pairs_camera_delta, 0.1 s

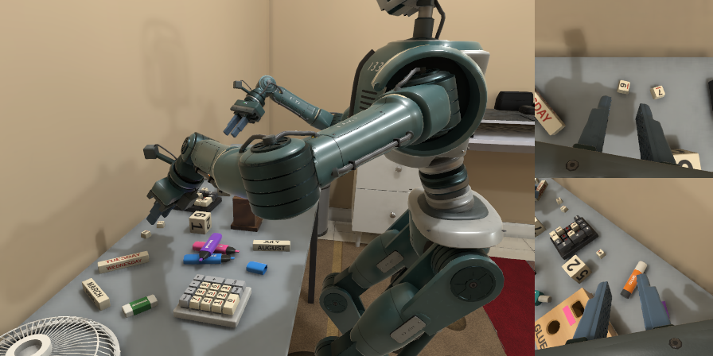R -119 -151 1199, -55 79 -28, -69 -25 68, 29. L -241 82 812, -55 64 54, 45 -31 83, 29. Base. Camera 426, 0 -94 -35

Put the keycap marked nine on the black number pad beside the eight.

R: position x=+0 y=+0 z=+0 | L: position x=-3 y=+0 z=+2 rotation rx=+0.0 ry=+0.1 rz=+0.0
